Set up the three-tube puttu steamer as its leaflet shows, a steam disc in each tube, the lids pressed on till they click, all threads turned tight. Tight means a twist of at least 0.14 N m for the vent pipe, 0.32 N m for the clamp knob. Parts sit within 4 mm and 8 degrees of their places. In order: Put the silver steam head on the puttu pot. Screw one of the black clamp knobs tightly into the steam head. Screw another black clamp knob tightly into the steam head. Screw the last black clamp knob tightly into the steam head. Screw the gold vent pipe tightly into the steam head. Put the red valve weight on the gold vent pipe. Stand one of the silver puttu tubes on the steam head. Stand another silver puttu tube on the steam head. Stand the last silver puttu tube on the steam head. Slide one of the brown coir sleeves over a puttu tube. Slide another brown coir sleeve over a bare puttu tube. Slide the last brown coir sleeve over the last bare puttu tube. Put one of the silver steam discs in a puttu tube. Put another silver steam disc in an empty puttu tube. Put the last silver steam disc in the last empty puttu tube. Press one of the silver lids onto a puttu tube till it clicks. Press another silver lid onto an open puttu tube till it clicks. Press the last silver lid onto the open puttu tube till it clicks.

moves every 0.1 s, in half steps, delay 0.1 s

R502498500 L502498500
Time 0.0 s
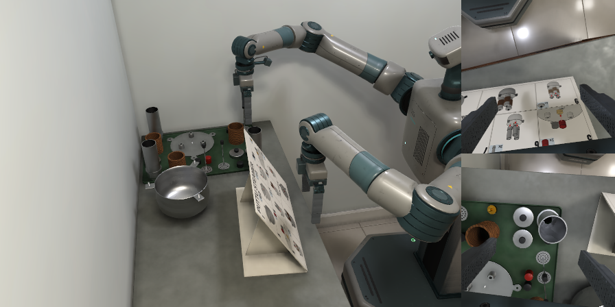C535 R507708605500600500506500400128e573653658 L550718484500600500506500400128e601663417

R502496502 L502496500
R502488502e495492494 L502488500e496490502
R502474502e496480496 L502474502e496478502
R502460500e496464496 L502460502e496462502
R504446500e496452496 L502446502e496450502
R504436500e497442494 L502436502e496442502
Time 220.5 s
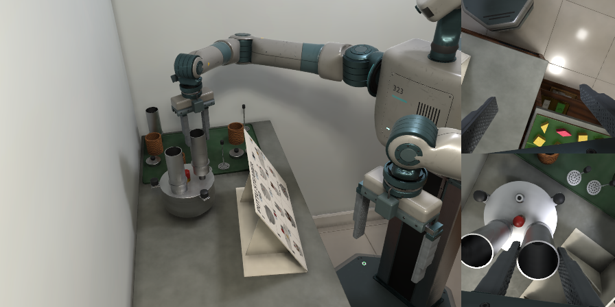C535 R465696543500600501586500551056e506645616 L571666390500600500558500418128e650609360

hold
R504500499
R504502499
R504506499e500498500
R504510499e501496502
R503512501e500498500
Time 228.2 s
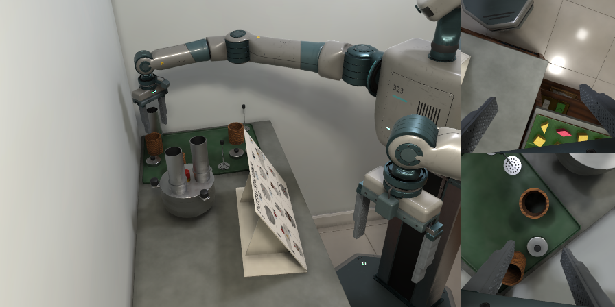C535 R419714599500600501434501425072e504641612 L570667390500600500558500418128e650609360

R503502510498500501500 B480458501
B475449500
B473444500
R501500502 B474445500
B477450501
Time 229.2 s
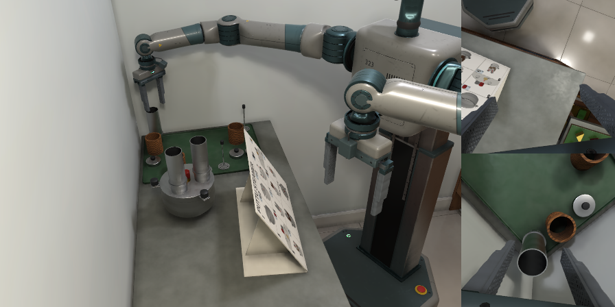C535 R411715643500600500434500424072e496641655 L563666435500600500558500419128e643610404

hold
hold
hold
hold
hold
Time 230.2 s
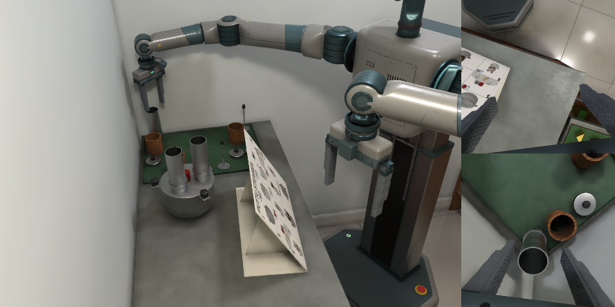C535 R410715644500600500434500424072e495642654 L564666434500600500558500419128e643609404

R477568528
R490564514
R499552504
R502538501
R504522501
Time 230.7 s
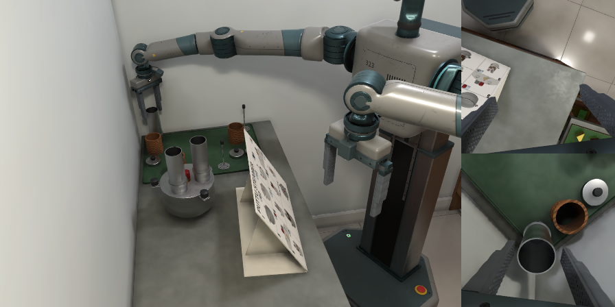C535 R406727649500600500434500425072e490649642 L563666434500600500558500418128e643609404

hold
hold
hold
R506496498500500500460
R506496500500500500460
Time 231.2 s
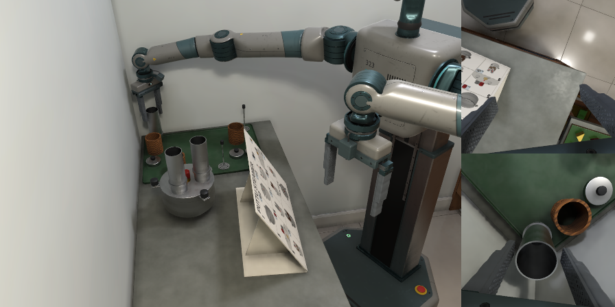C535 R405730649500600500435500424072e490650641 L563666434500600500558500418128e643609404

R506496498500500500460
R506496498500500500490
R506492498500500500490
R506474498500500500490
R506448498
R506408498
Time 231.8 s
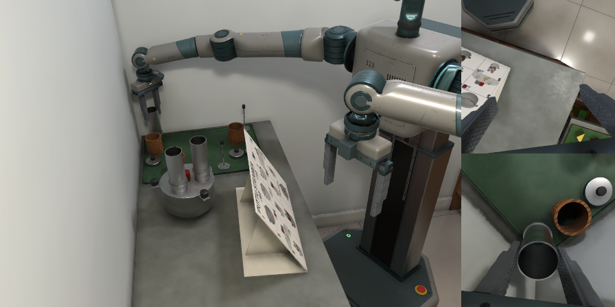C535 R405729649500600500434500424056e490650641 L563666434500600500558500418128e643609404

R508378493
R517362480
R527360465
R543374441
R555394420
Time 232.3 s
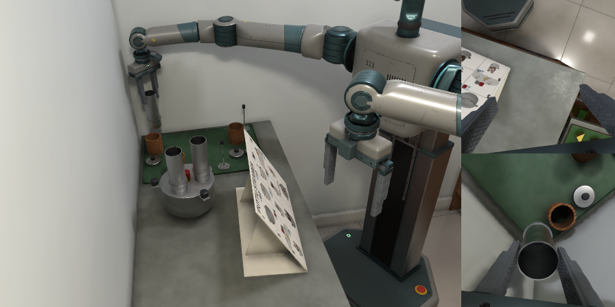C535 R407706645500600500434500424056e492640648 L563666434500600500558500418128e643609404

R568420402
R574444387498500501500
R578464378
R577476374e507490510
R573484369
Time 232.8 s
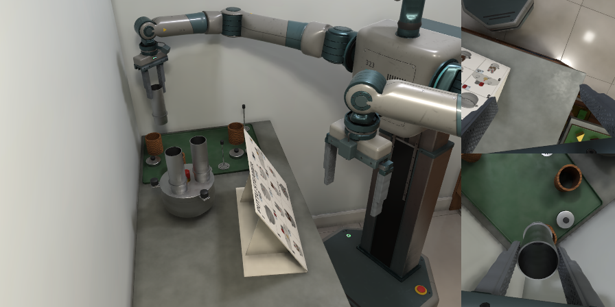C535 R418694628499600501434500425056e498634659 L563666434500600500558500418128e643609404

R568486366
R562488362
R557488359
R552490356
R548488356
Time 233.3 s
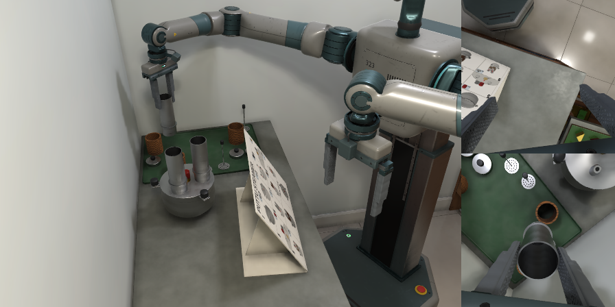C535 R431691603499600500434500425056e497633656 L563666434500600500558500418128e643609404

R544488357e464488423
R540488356e463482413
R538488357
R534490358
R530500365
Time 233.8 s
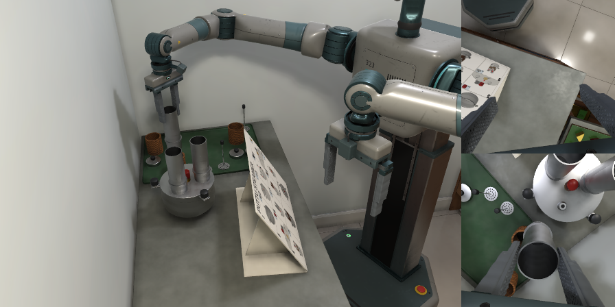C535 R439690572500600500434500425056e490630642 L563666434500600500558500418128e643609404

R526514379
R518528415
R513534452
R507526481
R505514496
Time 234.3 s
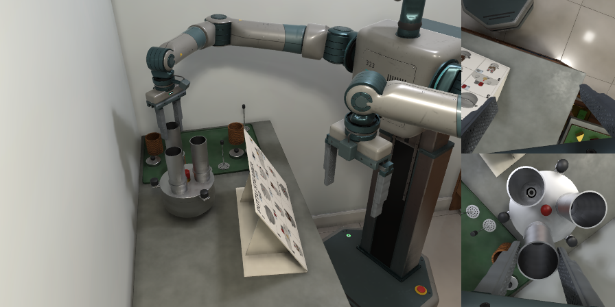C535 R443694552500600500434500425056e486631627 L563667434500600500558500418128e643609404

hold
hold
hold
hold
hold
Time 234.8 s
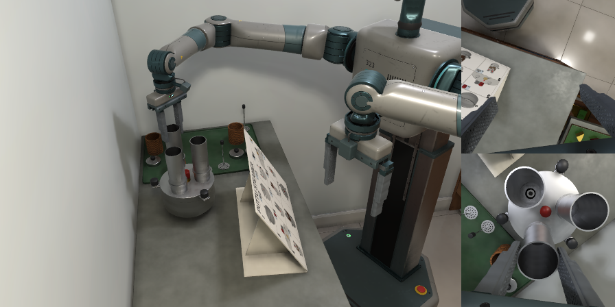C535 R443695552500600500434500425056e485632627 L563666434500600500558500418128e643609404

R501498504
hold
hold
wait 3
R502500499
R504502499
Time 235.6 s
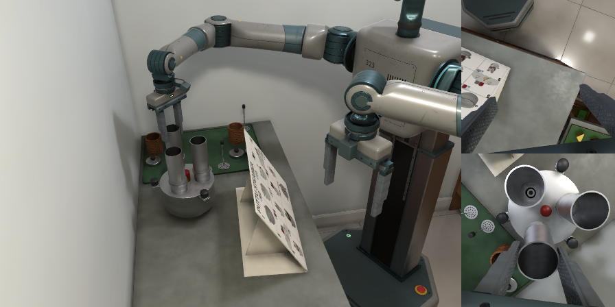C535 R443696553500600500434500425056e486632627 L563666434500600500558500418128e643609404

R504508499
R504510501
R502512501
R502512501
R502512501
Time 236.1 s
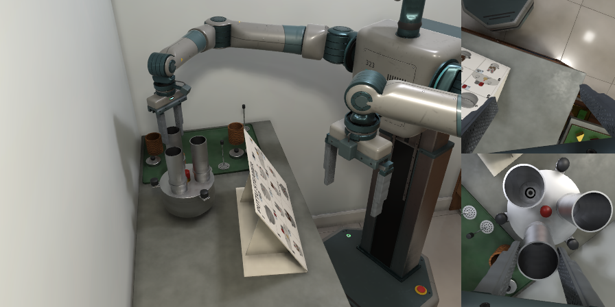C535 R443698552500600500434500424056e485633627 L563666434500600500558500418128e643609404

R502512501
R502512501
R502512501
R502512501
R502512501
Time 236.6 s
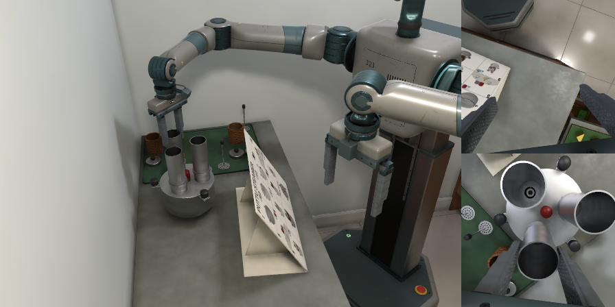C535 R443701552500600500434500424056e485634627 L563666434500600500558500418128e643609404

R502510501
R502506501
hold
hold
R502500499500500500516
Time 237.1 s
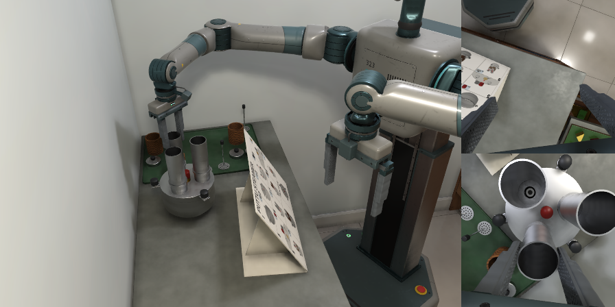C535 R443703552500600500434500424056e485635627 L563666434500600500558500418128e643609404

hold
hold
R502498501
R502490501
R502468501
R500440506e500470492
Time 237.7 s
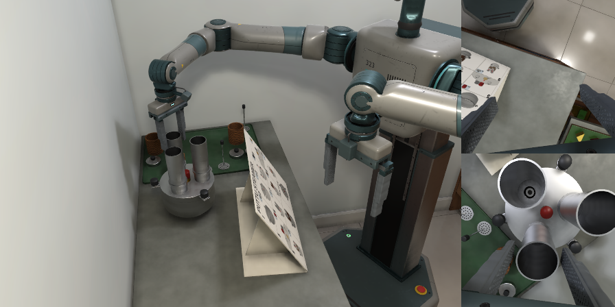C535 R443703552500600500434500424072e485635627 L563666434500600500558500418128e643609404

R493412519500496500500
R483408541500492500500
R470442574500488500500
R458490601500486500500
R450536616500484500500
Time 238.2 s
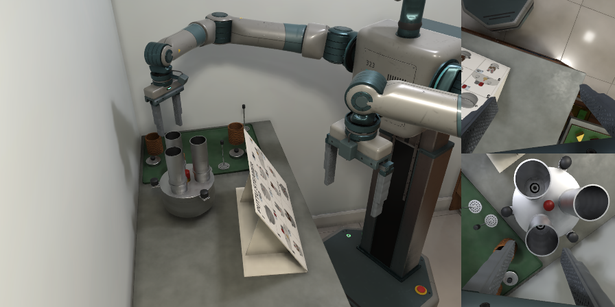C535 R440690557500600500437500422072e486629630 L563666434500600500558500418128e643609404

R444562619502482499511
R446572619502482501500
R448576616502482501500
R450576616501484502500
R448576616501484502500
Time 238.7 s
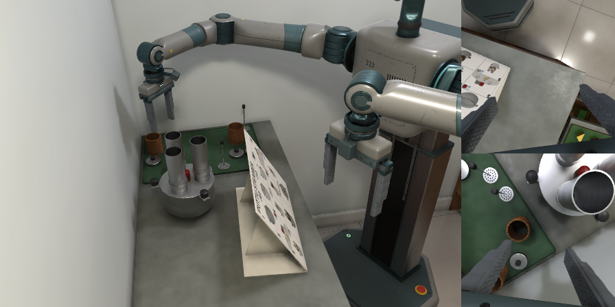C535 R430700580500600500446500416083e490635641 L563666434500600500558500418128e643609404

R448576616501484502500e509528522
R448576616501482502500e507524515
R449576614501482502500
R449576614501482502500
R449576614501484502500
